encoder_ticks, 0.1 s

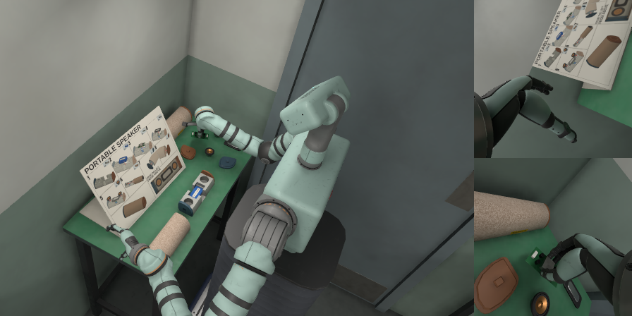R joints 23 16 -4 90 24 -123 112, 490 -346 87, 0 1 -100, 38 -92 -1, 20, tips 13 23 104, 18 55 105, 3 56 105. L joints -3 60 -27 119 -10 -31 59, 436 298 134, 61 9 -79, -73 45 -51, 81, tips 13 10 103, 18 -89 104, 3 -89 105. Torso joints 356. Base. Camera -11 800 1263, 18 -67 -72, -89 -43 18
2312,2225,2003,3073,2323,654,3322,20,13,23,104,18,55,105,3,56,105,2017,2728,1742,3407,1939,1693,2718,81,13,10,103,18,-89,104,3,-89,105,356,0,0,2048

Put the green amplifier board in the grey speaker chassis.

2284,2212,1981,3194,2366,584,3275,5,15,41,99,18,43,102,3,50,103,2017,2728,1742,3407,1939,1692,2718,81,13,10,103,18,-89,104,3,-89,105,356,0,0,2048
